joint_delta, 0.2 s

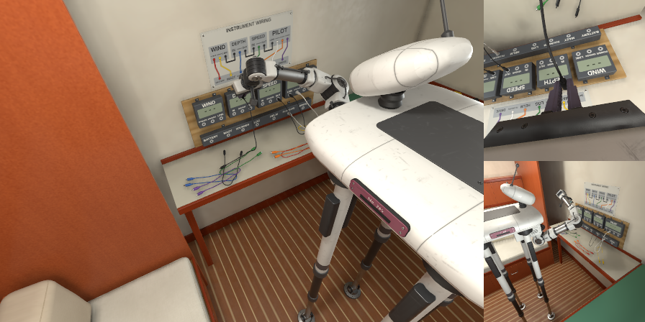R joints 34 108 -56 109 77 -105 72, 728 162 1172, 67 1 -74, -1 100 0, 11. Torso joints 566. Base. Camera -188 524 1705, 69 -24 -68, -42 -90 -11

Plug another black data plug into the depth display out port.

R574469484567522533505489 T501 B500500500
